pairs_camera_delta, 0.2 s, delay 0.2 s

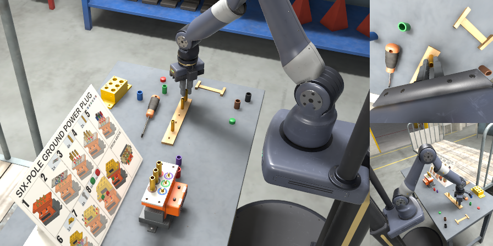R 4 -113 1626, -4 74 67, 87 -30 39, 13. Base. Camera 1893, 4 -74 -68

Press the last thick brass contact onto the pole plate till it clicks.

position x=-3 y=-9 z=-68 grip=-6 | base forward=+0 left=+0 turn_left=+0.0
